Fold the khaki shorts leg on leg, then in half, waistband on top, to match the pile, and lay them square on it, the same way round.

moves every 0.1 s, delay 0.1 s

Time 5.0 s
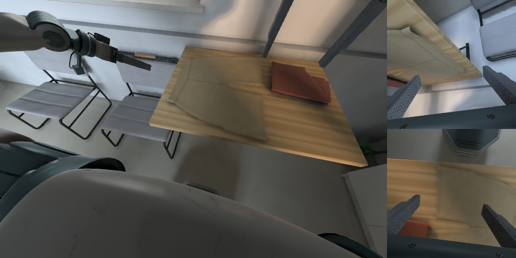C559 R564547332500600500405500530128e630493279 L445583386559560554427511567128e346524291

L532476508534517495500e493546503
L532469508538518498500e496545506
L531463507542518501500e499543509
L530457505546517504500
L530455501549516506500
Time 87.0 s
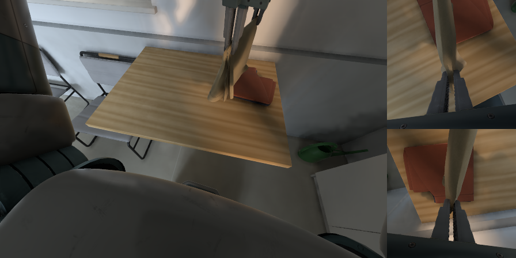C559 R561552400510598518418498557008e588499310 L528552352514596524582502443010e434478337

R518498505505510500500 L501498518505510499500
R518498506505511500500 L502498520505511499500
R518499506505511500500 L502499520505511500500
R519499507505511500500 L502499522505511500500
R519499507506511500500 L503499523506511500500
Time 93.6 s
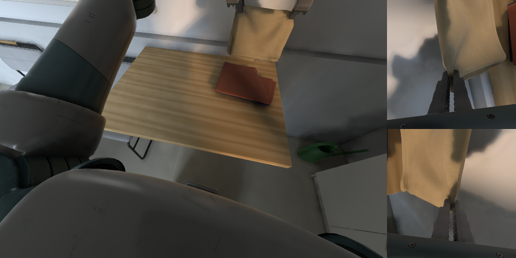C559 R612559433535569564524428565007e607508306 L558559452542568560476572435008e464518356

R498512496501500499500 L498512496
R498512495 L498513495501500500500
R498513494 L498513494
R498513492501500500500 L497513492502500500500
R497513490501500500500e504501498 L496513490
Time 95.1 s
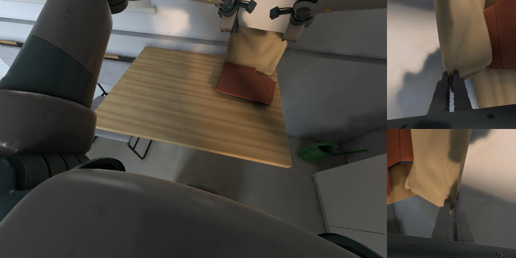C559 R607572417536565567522425562007e617504297 L553572436542564564477576439008e447515357

R493504478 L493503479501500500500
R493504479501500500500e510503494 L493504480501500500500
R494504481501500500500e513510495 L493505481
R494505483e512512497 L494506482501500499500
R496507484501500500500 L495507484
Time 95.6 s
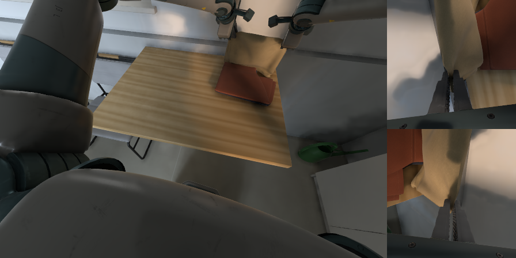C559 R604574409536564568522424561007e621504294 L550574428543564564477576440008e443514357

R496508485 L495509485501500500500
R496509486501500499500 L495509486501500500500
R496509488 L495509487
R496509489501501500500 L496508489501500500500
R497507491501501500500 L497507491
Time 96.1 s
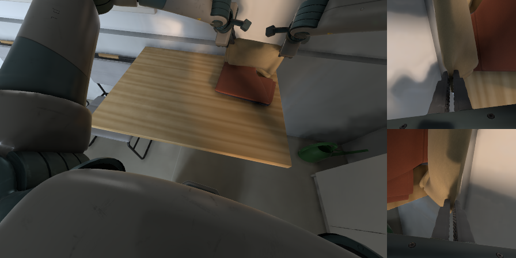C559 R603578404536563568521423560007e625506292 L548578423543562565478577440008e439516357

R497506491 L497506492501500500500
R498504493 L498505494
R498503495 L498503496
hold
hold
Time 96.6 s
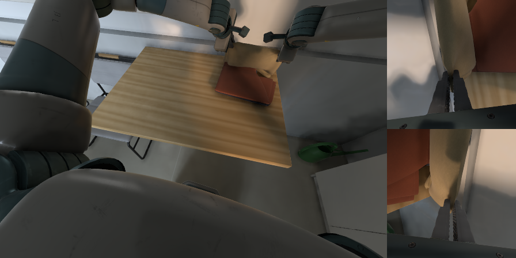C559 R602581401537563568522423559007e626508292 L548581420543562566478578441008e438518358

hold
hold
R500498499
hold
hold
L500499499
hold
R500498499
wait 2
R500500498501500500500 L499500497
R499502496 L499501495501500500500
R498504494 L498503493
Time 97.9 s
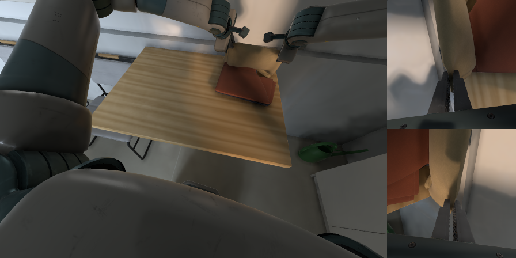C559 R602581401537563569522422559007e626508292 L548582420543562566478578441008e438518358

R498505493501500500500 L498504492
R497506492 L497505492501499500500e501503501
R497507491502500500500 L497506491e501503501
R497508490 L496508490502500500500e499504501
R497508489 L496508490e499508502
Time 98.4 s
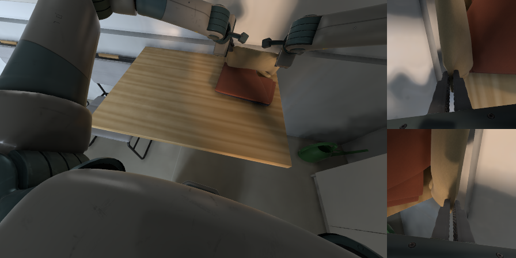C559 R601584399537562570522421558007e627509292 L547584417543561567479578442008e437519358

R496509488501500499500 L496510489e497509502
R496509488 L496509488501500500500e498509502
R496510487501500499500 L495510487e498509502
R496510486 L495511486502500500500e498509502
R496511485502500500500 L495512486502500499500
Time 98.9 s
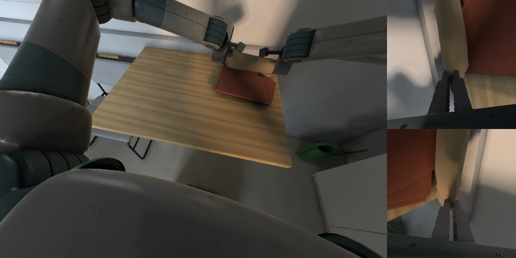C559 R600589394537560571521421557007e629511291 L545588412543560567478579443008e436521359

R495512485 L495513486
R495513485502500499500e502508502 L495512486
R495513485e500507503 L495512485502500500500
R495512485502500499500e501508503 L495512485
R495512485 L495513484502500500500
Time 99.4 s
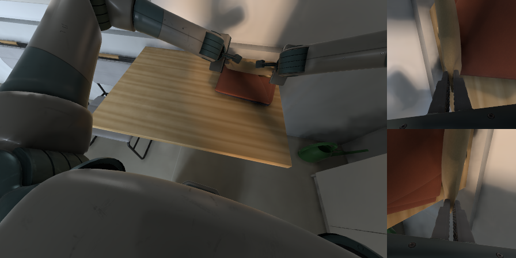C559 R598595388537558572520419555007e630515291 L543595406544558569479581445007e434526360

R496513484 L495513485
R496514485501500500500 L495514484502500499500
R495514485 L495514485
R495513485502500499500 L495513485
R495513485 L495512486502500500500
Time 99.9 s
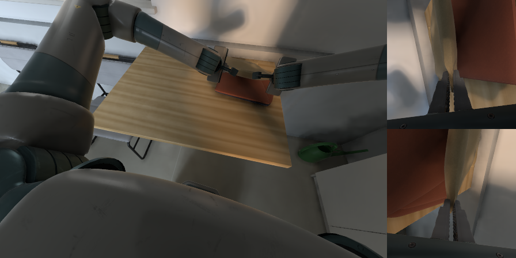C559 R596601382537557573520418554007e632519292 L542601401544556570480582447007e433531361

R496512485502500499500 L495512485
R495511485 L495512486502500500500
R495511485502501500500e499509504 L495512485
R495510486 L495510487502500499500e500510501
R495509487 L495509486
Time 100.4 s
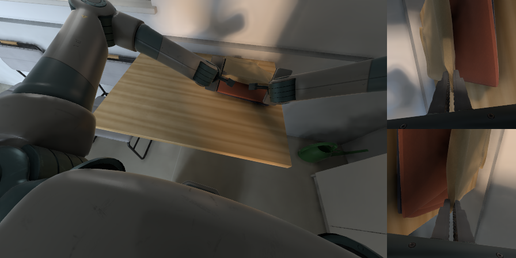C559 R594606376538555574519417552007e632523293 L540606395544555571480583448007e432537361

R496508487501500499500 L495508487
R496508487 L496508487501500500500
R497507487501500499500 L496506488
R496506488501500500500 L496506489
R497505489501500500500 L496505489501500500500
